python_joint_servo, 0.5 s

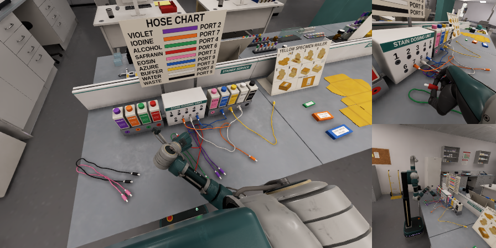R joints 0 8 -41 113 -43 -97 112, 444 -71 889, 48 8 -87, 30 -95 8, 1, tips 18 36 105, 20 59 107, 6 45 63, -10 43 56, -22 42 51. Torso joints 804. Base. Head -15 56. Camera 119 -20 1513, 54 -14 -83, -26 -97 0
arm.servo_j([0.003, 0.145, -0.710, 1.973, -0.757, -1.701, 1.961])
arm.gripper.move(0.001)
arm.move_thumb(0.018, 0.036, 0.105)
arm.move_index(0.020, 0.059, 0.107)
arm.move_middle(0.006, 0.045, 0.063)
arm.move_ring(-0.010, 0.043, 0.056)
arm.move_little(-0.022, 0.042, 0.051)
torso.move(0.804)
base.move(0.000, 0.000, 0.000)
head.move(-0.262, 0.978)

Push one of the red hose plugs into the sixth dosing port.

arm.servo_j([0.220, -0.025, -0.611, 1.528, -0.788, -1.727, 2.175])
arm.gripper.move(0.000)
arm.move_thumb(0.020, 0.051, 0.096)
arm.move_index(0.021, 0.044, 0.098)
arm.move_middle(0.006, 0.045, 0.062)
arm.move_ring(-0.010, 0.043, 0.055)
torso.move(0.802)
